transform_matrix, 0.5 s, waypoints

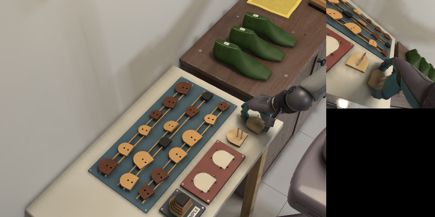R 377 -127 13, 2 0 -100, 100 -8 2, 66, tips 15 6 125, 23 87 125, 6 87 125, -10 40 66, -21 39 60. Base. Camera 29 710 1211, 42 -46 -78, -79 -61 -6
matrix: 0.083 0.996 0.018 0.377 0.997 -0.083 0.001 -0.127 0.002 0.018 -1.000 0.013; gripper: 0.066; thumb: 0.015 0.006 0.125; index: 0.023 0.087 0.125; middle: 0.006 0.087 0.125; ring: -0.010 0.040 0.066; little: -0.021 0.039 0.060
base: 0.000 0.000 0.000

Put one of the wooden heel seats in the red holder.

matrix: 0.084 0.996 0.019 0.378 0.997 -0.084 -0.001 -0.127 0.000 0.019 -1.000 0.010; gripper: 0.058; thumb: 0.015 0.011 0.125; index: 0.023 0.082 0.125; middle: 0.006 0.082 0.125; ring: -0.010 0.041 0.066
